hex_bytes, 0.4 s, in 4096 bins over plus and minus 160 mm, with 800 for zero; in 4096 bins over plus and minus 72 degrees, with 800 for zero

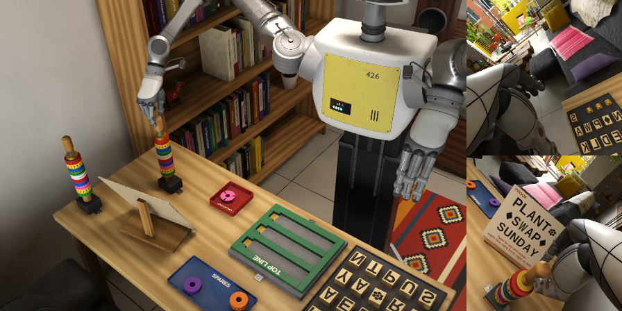R -310 883 1287, 1 100 0, -38 0 -92, 13, tips 15 30 134, 17 70 135, 7 48 68, -12 47 60. L 317 651 710, 0 100 0, 55 0 83, 104, tips 9 10 133, 25 -112 135, 6 -113 135, -11 -113 131. Base. Camera 1990, -4 63 77, 100 7 0

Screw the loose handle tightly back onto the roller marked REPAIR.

7F38078018037FE80FFFF8008008008077F17FC800800800800800800800800800800800800000800800800800800800800800800800800800800800800
